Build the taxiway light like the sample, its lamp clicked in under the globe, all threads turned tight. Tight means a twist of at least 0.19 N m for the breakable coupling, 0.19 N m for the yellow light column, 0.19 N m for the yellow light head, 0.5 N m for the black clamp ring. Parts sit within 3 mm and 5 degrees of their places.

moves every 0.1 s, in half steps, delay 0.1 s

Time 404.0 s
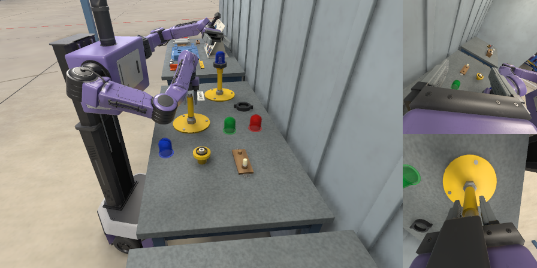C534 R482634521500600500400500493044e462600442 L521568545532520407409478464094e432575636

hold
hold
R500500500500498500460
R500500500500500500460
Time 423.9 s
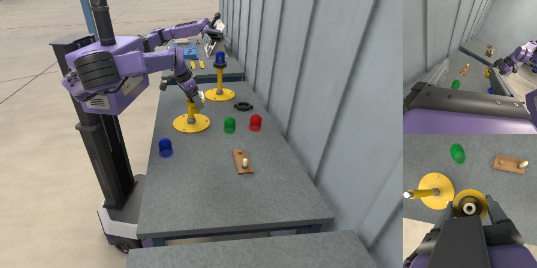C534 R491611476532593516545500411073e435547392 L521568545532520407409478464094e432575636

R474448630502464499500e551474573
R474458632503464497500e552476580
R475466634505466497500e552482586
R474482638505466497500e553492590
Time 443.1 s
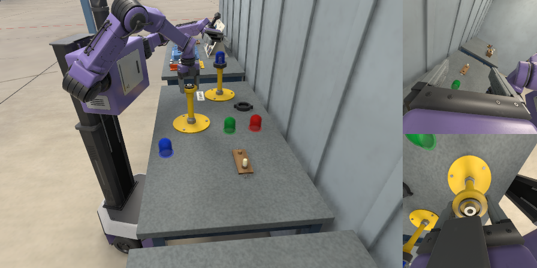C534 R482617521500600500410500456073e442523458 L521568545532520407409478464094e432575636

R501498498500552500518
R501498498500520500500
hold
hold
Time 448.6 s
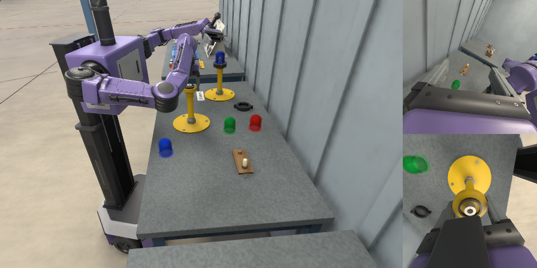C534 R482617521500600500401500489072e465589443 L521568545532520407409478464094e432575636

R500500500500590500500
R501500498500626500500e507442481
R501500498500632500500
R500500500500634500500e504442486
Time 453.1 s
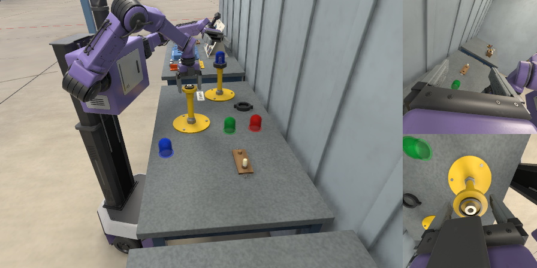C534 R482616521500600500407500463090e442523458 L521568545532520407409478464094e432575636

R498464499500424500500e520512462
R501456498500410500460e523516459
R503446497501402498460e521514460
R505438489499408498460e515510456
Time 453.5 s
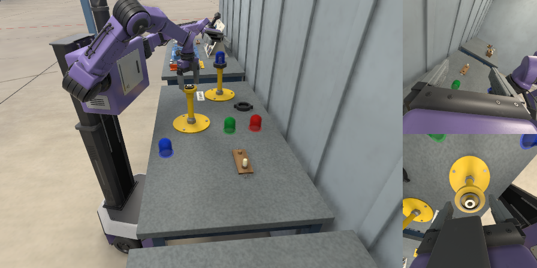C534 R482610521500600500433500426070e445524452 L521568545532520407409478464094e432575636

R521438452498434493481e502498436
R538446409497462487500e487488414
R554470372498482483500e480488396
R561494355496488482500e479498389
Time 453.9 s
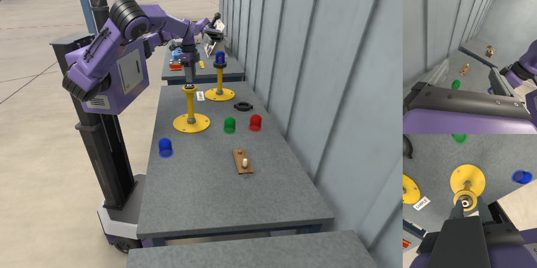C534 R486600512506600500466502406036e446525442 L521568545532520407409478464094e432575636

R564516351496490482500e483512390
R563528353496492482500e482522394
R565538356496492482500e481530398
R565544356494492482500e482538404
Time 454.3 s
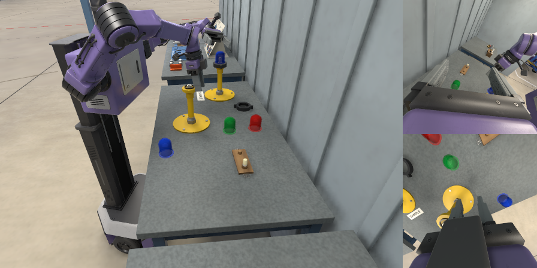C534 R497602486516599499472504404036e442526422 L521568545532520407409478464094e432575636

R566550358494492482500e482546411
R565554360494490482500e482550417
R566562364494490482500e483556423
R567566369494490482500e487558432
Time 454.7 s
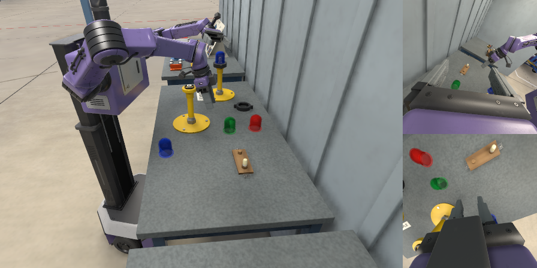C534 R508610462527596498479504402036e439533406 L521568545532520407409478464094e432575636

R570576376494492482500e492564442
R572582382494492482500e498566452
R575594395494492482500e509568467
R573600410494492482500e518566480
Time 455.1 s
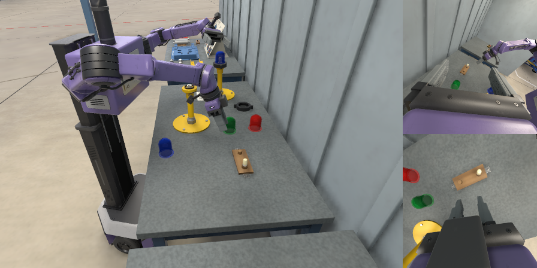C534 R520623440537593497485502401036e437544395 L521568545532520407409478464094e432575636

R566598437494494484500e526560494
R553584462495494486500
R535560484
R520534495
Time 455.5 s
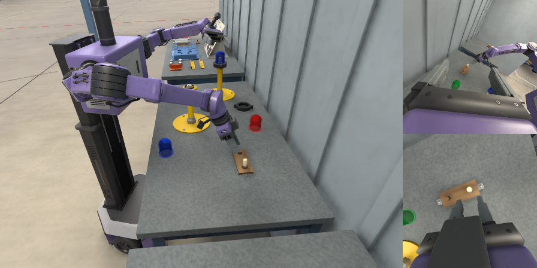C534 R531639429544590495489500401036e440555392 L521568545532520407409478464094e432575636

R508514500
hold
hold
hold
R508512502
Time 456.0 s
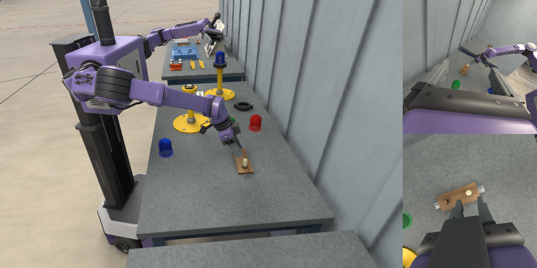C534 R533642429545589495489500401036e442557393 L521568545532520407409478464094e432575636

R515526504
R531554502
R540572498
R536570497e536546528
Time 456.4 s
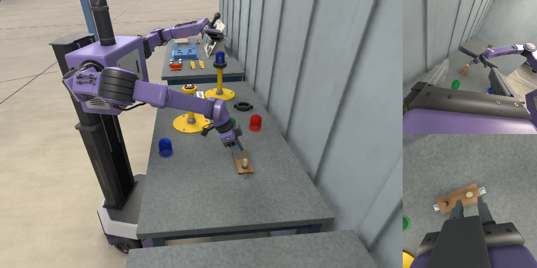C534 R535646429545589495489500401036e445559395 L520568545532520407409478464094e432575636

R525550498e522534518
R513524499e511524507
hold
hold
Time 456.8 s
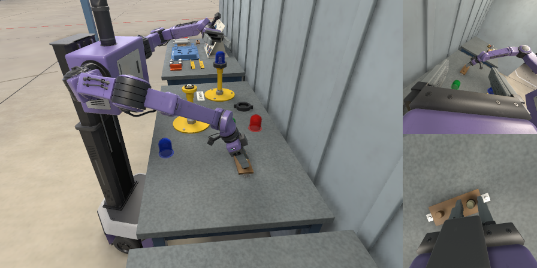C534 R540656429545589495489500401036e450565399 L521568545532520407409478464094e432575636

hold
hold
R500500500500500500464
hold
hold
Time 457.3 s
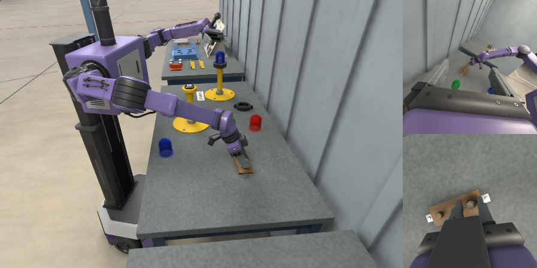C534 R540656429545589495489500401024e450566399 L521568545532520407409478464094e432575636

hold
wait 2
R500494500
R500486500
R500472500
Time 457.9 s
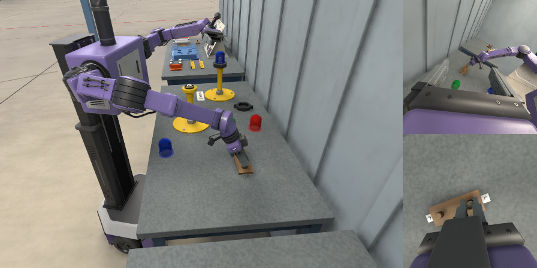C534 R540656429545589495489500401017e450566399 L521568545532520407409478464094e432575636

R498458501500498500500
R494428509499492502500
R489400518499484504500e475454485
R481382534499480504500e469448484
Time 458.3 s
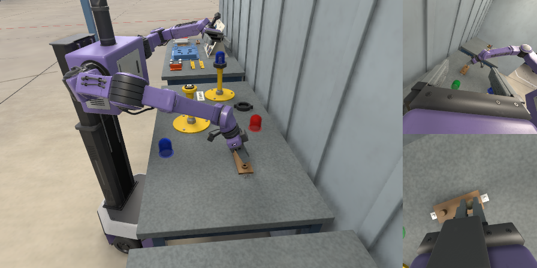C534 R540650429545589496491500400017e448562398 L521568545532520407409478464094e432575636

R470380550499478504500e469450486
R460386566499476504500e473450493
R453394577499476504500e476452498
R446404587501476504500
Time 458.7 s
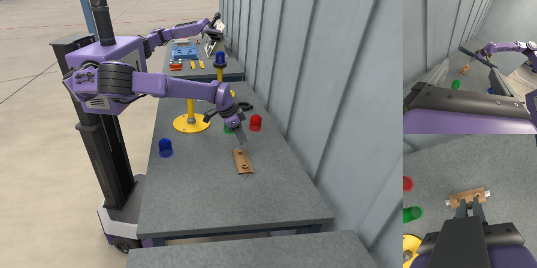C534 R536629437544590501503499400017e443553396 L521568545532520407409478464094e432575636

R440412594501476502500
R437420599501476502500
R434428603499474502500
R433434607499474502500e496464522
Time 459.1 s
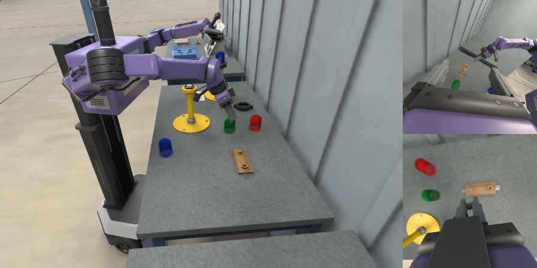C534 R526613452542590507517500402017e439545396 L521568545532520407409478464094e432575636

R432440608501476502500e500466525
R432446610502476501500e503468530
R431450612502476501500e503466536
R429454614502476501500e506466541
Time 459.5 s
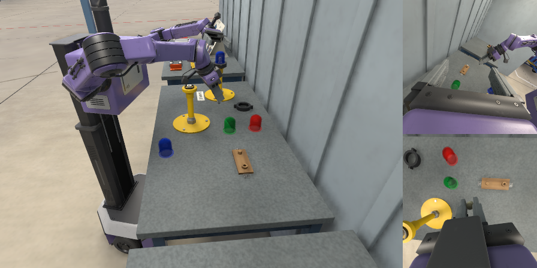C534 R515603471540591513532500405017e439538401 L521568545532520407409478464094e432575636

R429458616502476501500e509468546
R427464615502476501500e510468548
R427470615501474498500e511470553
R427476615502476499500e514472557
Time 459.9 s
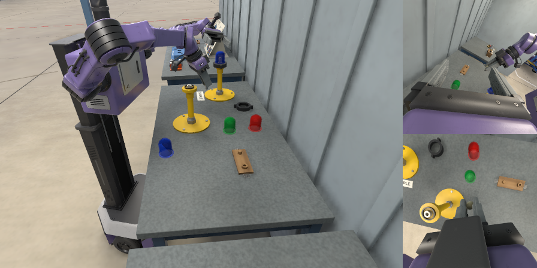C534 R502595491538590519545500411017e440532408 L521568545532520407409478464094e432575636

R426484617503476497500e514476564
R429498616503476497500e518482567
R433516607503476497500e520488567
R451534578502482499500e522500551
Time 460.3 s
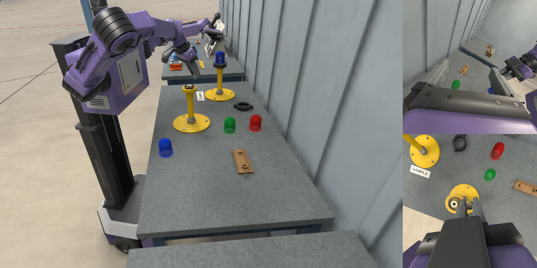C534 R490592511536590525557500418017e442527419 L521568545532520407409478464094e432575636

R469546546502488499500
R487542519
R497530505502496501500
hold
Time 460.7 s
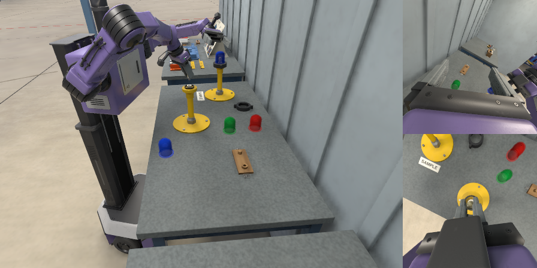C534 R483599522535589529564500424017e446528427 L521568545532520407409478464094e432575636

R501506498
hold
hold
hold
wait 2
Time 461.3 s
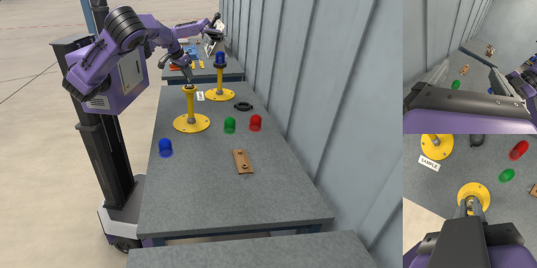C534 R483600522534589530565501424017e446528427 L521568545532520407409478464094e432575636

hold
R498502499
R498508499
R497512497
R499514498
R498514499
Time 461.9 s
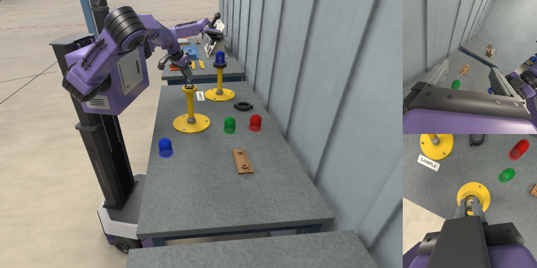C534 R483602522534589530565500424017e446528427 L521568545532520407409478464094e432575636

R498514499
R498514499
R501514498
R500514500
